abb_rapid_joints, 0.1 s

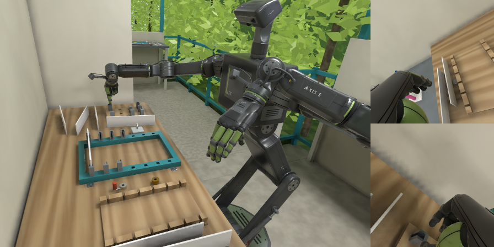R joints 69 49 -61 50 35 -90 87, 556 -577 924, -1 1 -100, 0 -100 -1, 15, tips 15 25 125, 15 68 125, 7 44 74, -10 40 66, -21 39 60. L joints 106 89 -78 139 78 -92 62, 349 338 1106, -1 0 -100, -97 -25 1, 96, tips 15 12 123, 21 -106 124, 4 -106 125, -13 -107 122, -28 -104 102. Torso joints 437. Base. Camera 687 793 1434, -38 -82 -43, -92 39 7
T_ROB_R: MoveAbsJ [68.7,48.6,-60.5,50.3,34.8,-90.2,87.3], vmax, fine, tool0;
T_ROB_R: g_MoveTo 15.5;
T_ROB_R: Set_thumb [15.0,25.5,124.5];
T_ROB_R: Set_index [14.9,68.1,125.3];
T_ROB_R: Set_middle [6.7,43.8,74.1];
T_ROB_R: Set_ring [-9.8,40.4,65.7];
T_ROB_R: Set_little [-21.5,38.9,59.5];
T_ROB_L: MoveAbsJ [106.1,88.8,-78.4,138.5,78.1,-91.9,61.6], vmax, fine, tool0;
T_ROB_L: g_MoveTo 96.0;
T_ROB_L: Set_thumb [15.0,12.0,123.1];
T_ROB_L: Set_index [21.1,-105.6,124.2];
T_ROB_L: Set_middle [4.0,-106.2,125.3];
T_ROB_L: Set_ring [-12.6,-106.9,121.5];
T_ROB_L: Set_little [-28.1,-104.4,102.2];
Set_torso [436.6];
Set_base [0.0,0.0,0.0];

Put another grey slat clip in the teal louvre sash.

T_ROB_R: MoveAbsJ [68.3,48.7,-60.5,50.4,34.6,-89.9,87.9], vmax, fine, tool0;
T_ROB_R: g_MoveTo 15.1;
T_ROB_R: Set_thumb [14.9,25.6,124.5];
T_ROB_R: Set_index [14.4,68.7,125.0];
T_ROB_R: Set_middle [6.6,43.9,74.2];
T_ROB_R: Set_ring [-9.8,40.4,65.8];
T_ROB_R: Set_little [-21.0,39.0,59.3];
Set_base [-0.1,-0.1,0.0];
